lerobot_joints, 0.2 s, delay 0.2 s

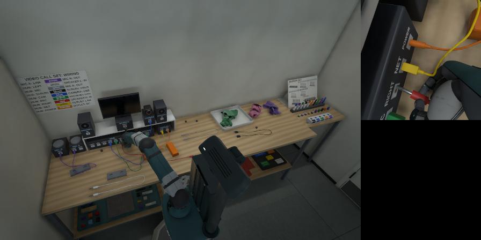R joints 71 58 69 27 135, 322 -702 31, 65 -56 -52, -61 3 -79, 1, tips 17 35 105, 18 57 109, 6 45 63. Torso joints 575. Base. Camera 263 491 1282, -27 -70 -66, -94 33 3
{"j1.pos": 70.5, "j2.pos": 57.9, "j3.pos": 68.8, "j4.pos": 26.7, "j5.pos": 135.2, "grip.pos": 1, "thumb_x.pos": 16.8, "thumb_y.pos": 34.9, "thumb_z.pos": 105.1, "index_x.pos": 18.3, "index_y.pos": 57.4, "index_z.pos": 108.9, "middle_x.pos": 6.4, "middle_y.pos": 45.3, "middle_z.pos": 62.7, "t1.pos": 575.1, "forward.pos": 0.0, "left.pos": 0.0, "turn_left.pos": 0.0}

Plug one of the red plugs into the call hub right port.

{"j1.pos": 70.6, "j2.pos": 57.7, "j3.pos": 68.5, "j4.pos": 27.2, "j5.pos": 134.9, "grip.pos": 0, "thumb_x.pos": 18.7, "thumb_y.pos": 44.3, "thumb_z.pos": 101.3, "index_x.pos": 20.4, "index_y.pos": 46.6, "index_z.pos": 102.9, "middle_x.pos": 6.4, "middle_y.pos": 45.3, "middle_z.pos": 62.6, "t1.pos": 575.1, "forward.pos": 0.1, "left.pos": 0.0, "turn_left.pos": 0.0}
